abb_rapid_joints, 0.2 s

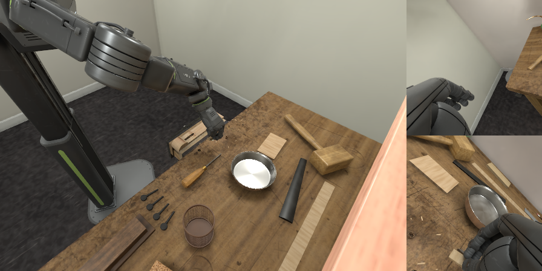R joints 78 55 -118 96 43 -68 123, 494 -359 982, -5 7 -100, 52 -85 -8, 0, tips 13 35 104, 19 46 103, 6 49 105, -8 35 47, -18 35 43. L joints 155 12 -115 100 115 -69 77, 440 -26 1468, 0 0 -100, -100 0 0, 81, tips 13 10 103, 18 -89 104, 3 -90 105, -11 -90 102, -24 -88 86. Torso joints 937. Camera 298 -830 1518, 22 65 -73, 95 -31 1
T_ROB_R: MoveAbsJ [78.0,54.7,-117.6,96.4,43.1,-68.3,123.1], vmax, fine, tool0;
T_ROB_R: g_MoveTo 0.0;
T_ROB_R: Set_thumb [13.0,34.6,103.8];
T_ROB_R: Set_index [18.6,45.7,103.4];
T_ROB_R: Set_middle [5.7,48.6,105.3];
T_ROB_R: Set_ring [-8.2,35.0,47.1];
T_ROB_R: Set_little [-18.2,34.7,42.7];
T_ROB_L: MoveAbsJ [154.8,12.4,-115.5,100.1,115.3,-68.6,76.6], vmax, fine, tool0;
T_ROB_L: g_MoveTo 80.6;
T_ROB_L: Set_thumb [12.6,10.3,103.3];
T_ROB_L: Set_index [17.7,-89.0,104.3];
T_ROB_L: Set_middle [3.3,-89.5,105.2];
T_ROB_L: Set_ring [-10.5,-90.1,102.1];
T_ROB_L: Set_little [-23.7,-87.9,85.7];
Set_torso [937.4];

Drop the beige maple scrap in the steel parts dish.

T_ROB_R: MoveAbsJ [78.4,55.9,-117.5,85.2,45.0,-60.8,114.8], vmax, fine, tool0;
T_ROB_R: Set_thumb [13.9,46.3,98.7];
T_ROB_R: Set_index [18.4,44.4,102.9];
T_ROB_R: Set_middle [5.0,41.4,102.1];
T_ROB_R: Set_ring [-9.0,35.8,47.1];
T_ROB_R: Set_little [-17.7,34.0,43.3];
T_ROB_L: MoveAbsJ [154.8,12.5,-115.5,100.3,115.2,-68.5,76.8], vmax, fine, tool0;
Set_torso [938.4];
